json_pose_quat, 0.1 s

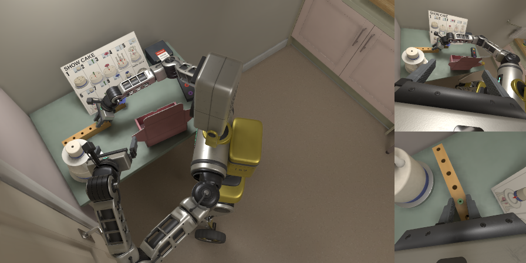R 618 -140 64, 51 33 -80, 54 -84 0, 27. L 346 139 496, 17 -80 -57, -92 -33 19, 110. Base. Camera 51 487 1360, 6 -45 -89, -99 -15 2
{"right": {"position": [0.618, -0.140, 0.064], "rotation": [0.090, -0.910, -0.266, -0.306], "gripper": 0.027}, "left": {"position": [0.346, 0.139, 0.496], "rotation": [0.331, 0.750, -0.473, 0.324], "gripper": 0.110}, "base": [0.000, 0.000, 0.000]}

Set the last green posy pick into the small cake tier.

{"right": {"rotation": [0.089, -0.911, -0.263, -0.306], "gripper": 0.023}}
